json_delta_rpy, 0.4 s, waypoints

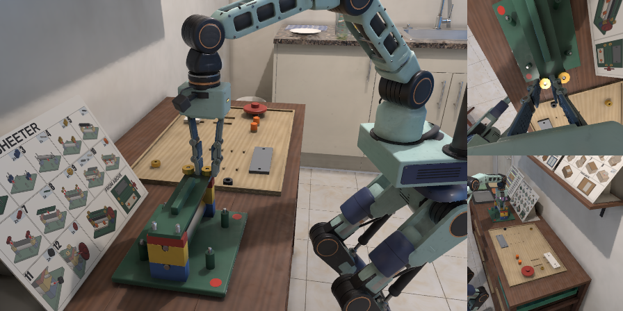R 589 240 146, 1 0 -100, 94 -33 0, 24. Base. Camera 607 1027 548, -9 -90 -44, -99 10 -1

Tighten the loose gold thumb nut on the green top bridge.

{"arm": {"position": {"x": 0.6, "y": -0.2, "z": -0.4}, "rotation": {"roll": 0.0, "pitch": 0.0, "yaw": -24.1}, "grip": 0.28}, "base": {"forward": 0.0, "left": -0.1, "turn_left": 0.0}}
